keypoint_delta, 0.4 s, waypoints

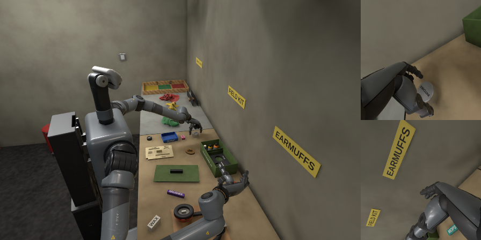R 219 602 642, 10 -4 99, 93 36 -8, 96, tips 17 -13 122, 29 106 123, 6 107 125, -18 107 121. L 113 866 1377, 2 100 0, -92 2 -40, 51, tips 17 -1 124, 28 -92 126, 6 -44 75, -13 -41 66. Base. Camera 1709, -1 48 88, 100 1 0

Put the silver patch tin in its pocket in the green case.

R500500500t500500500i500500500m500500500r500500500 L500509500521499509478500490t500482500i499516500m500500500r500500500
